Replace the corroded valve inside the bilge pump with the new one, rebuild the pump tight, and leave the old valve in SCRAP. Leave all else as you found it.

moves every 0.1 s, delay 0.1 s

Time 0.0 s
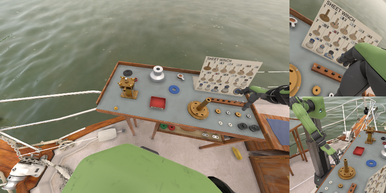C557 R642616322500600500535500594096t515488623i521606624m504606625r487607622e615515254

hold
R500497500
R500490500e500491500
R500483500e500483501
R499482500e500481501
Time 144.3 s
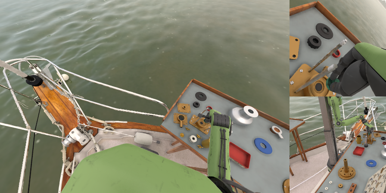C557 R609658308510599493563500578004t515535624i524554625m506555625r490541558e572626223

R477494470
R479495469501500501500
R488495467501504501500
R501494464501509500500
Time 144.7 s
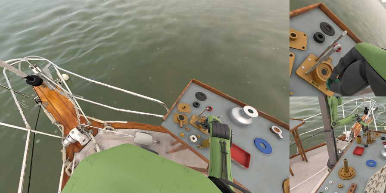C557 R600655295509599494562499578004t515535624i524554625m506555625r490541557e570626210

R516494465501513499500
R528495469501516498500
R535497474500518497500
R538499479500518497500
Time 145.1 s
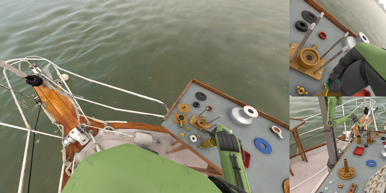C557 R608653281510599494577496564004t515535624i524554625m506555625r490541557e579618196

R539502482500518497500
R540505483500519497500
R541507482500519497500
R543510481501519497500
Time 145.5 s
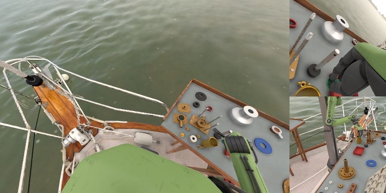C557 R625655273511599491591493540004t515535624i524554625m506555625r490541557e590609192

R544512480501518497500
R545513478500518496500
R544514478500517497500
R541515479500516497500
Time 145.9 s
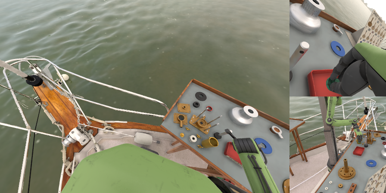C557 R644661264513598488598489514004t515535624i524554625m506555625r490541557e596605193

R532514483500514498500
R519512489501511500500
R508510494
R502510497501497500500t499507498r500501500
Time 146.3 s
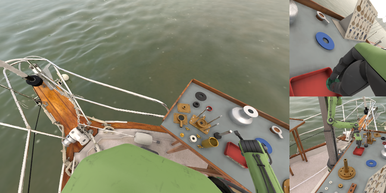C557 R655666258512598487599487497004t515535624i524554625m506555625r490541557e597605197

R500509498500492500500
R500507499500492500500
R500503500500494500500
hold
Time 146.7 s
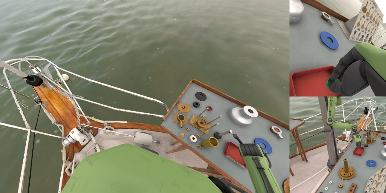C557 R656670257512599488599488504004t515535624i524553625m506555625r490542557e597605195

R499500500
hold
hold
R499502501500497500500
R499504502500493500500
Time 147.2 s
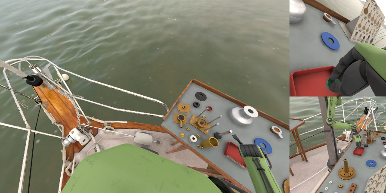C557 R656671257513599489599488507004t515535624i524553625m506555625r490542557e597605195

R498507502500490500500
R498508502500488500500
R498509501500487500500
R499509501500488500500
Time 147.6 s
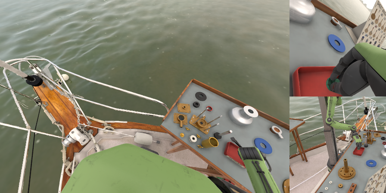C557 R655673258514599490597488520004t515535624i524553625m506555625r490542557e597604193

R499510500500489500500
R499511500500490500500
R499512500501491500500
R499511500501491500500
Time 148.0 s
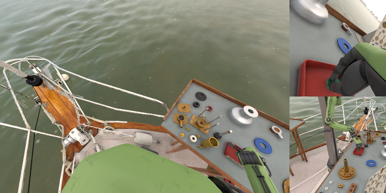C557 R655677258515598492593488534004t515535624i524553625m506555625r490542557e596604190

R500509500500493500500
R500507500500495500500
hold
hold
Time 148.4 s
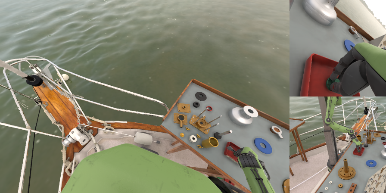C557 R655682259516599495588488545004t515535624i524553625m506555625r490542557e594605190

hold
R500500500t500505499i500498500m500497499
Rt500502500i500499500m500499500
Rt500499500i500501500m500501500
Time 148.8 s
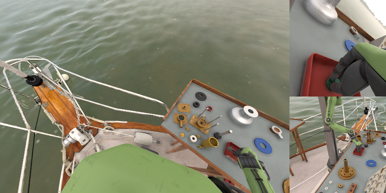C557 R655682258516599495588488546004t515535624i524553625m506555625r490542557e594605190

Rt500498500i500502500m500502500
Rt500496499i500504499m500503499
Rt500495500i500505500m500504500
Rt500490500i500513500m500511500r500499504
